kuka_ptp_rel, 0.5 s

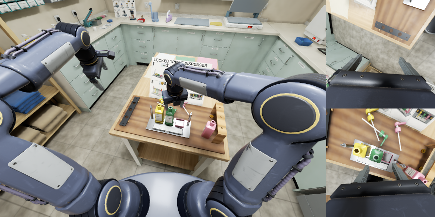R joints -42 27 -13 94 -21 64 26, 454 -50 209, 17 -5 -98, 21 -97 8, 68. L joints 3 14 10 75 -29 73 99, 535 303 328, 35 7 -93, -93 -3 -36, 110. Torso joints 524. Base. Camera 50 2 673, 64 1 -77, 1 -100 0

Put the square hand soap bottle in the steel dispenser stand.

R: PTP_REL {A1 8.33, A2 -5.99, A3 1.58, A4 1.86, A5 -0.57, A6 7.85, A7 -25.89}
R: GRIP(69.8)
